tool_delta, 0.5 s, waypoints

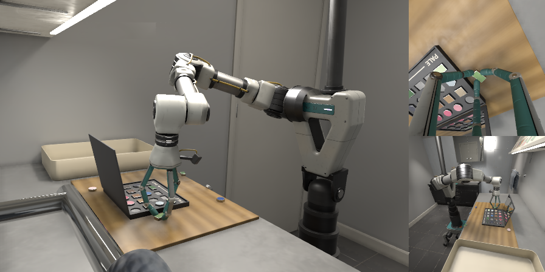R -101 365 777, -5 99 9, -53 5 -85, 18, tips 0 -14 198, 14 7 199, -14 8 198. Base. Camera 1228, 1 18 98, 100 -4 0

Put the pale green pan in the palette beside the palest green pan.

R510505500497505500485t500503499i494497498m506497498 B500500500
